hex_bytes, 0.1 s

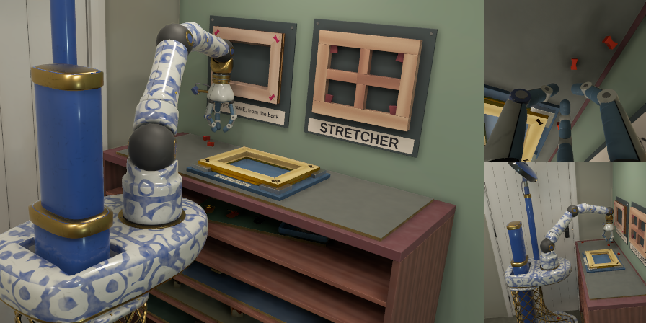R -52 436 1755, 0 100 -1, 74 1 68, 24, tips 0 -21 146, 17 10 147, -17 10 147. Base. Camera 519, 2 30 95, 100 -6 0

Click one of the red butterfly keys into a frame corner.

85F7F985180D807819D27800800800800800800800800800800800800
